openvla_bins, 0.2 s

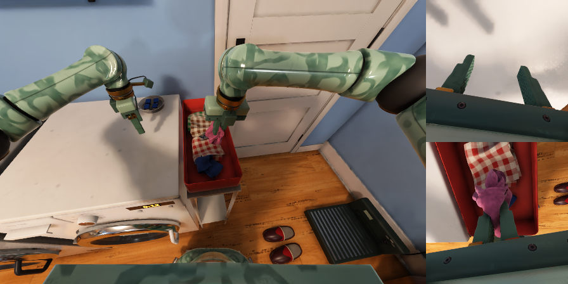R 17 -37 458, -18 54 82, 97 -5 24, 10. L -274 -66 533, 3 66 75, 42 67 -61, 65. Base. Head 0 52. Camera 1296, 0 -62 -78

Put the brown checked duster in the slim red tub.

115 125 140 133 126 134 14 128 128 128 128 128 128 151 128 128 128 128 128
